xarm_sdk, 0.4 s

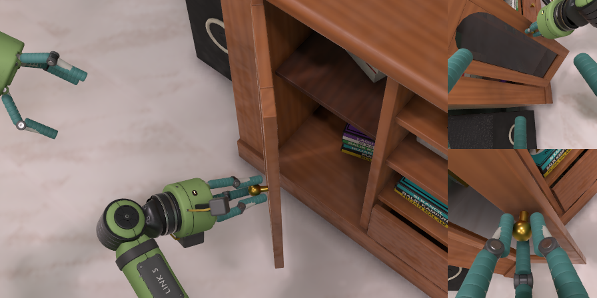R 538 11 400, 85 -37 -38, -41 -91 -2, 21. L 418 231 609, 38 -77 -51, -92 -24 -32, 102. Camera 186 -362 1484, 31 37 -88, 66 -75 -9
right.set_servo_cartesian([537.7, 10.5, 400.3, -177.5, -67.8, -26.3])
right.set_gripper_position(174)
left.set_servo_cartesian([418.3, 230.6, 608.5, -147.5, -53.1, -102.4])
left.set_gripper_position(850)

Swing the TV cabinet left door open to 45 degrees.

right.set_servo_cartesian([537.8, 10.4, 401.3, -177.5, -67.8, -25.8])
right.set_gripper_position(275)
left.set_servo_cartesian([418.2, 230.6, 608.6, -147.5, -53.1, -102.4])
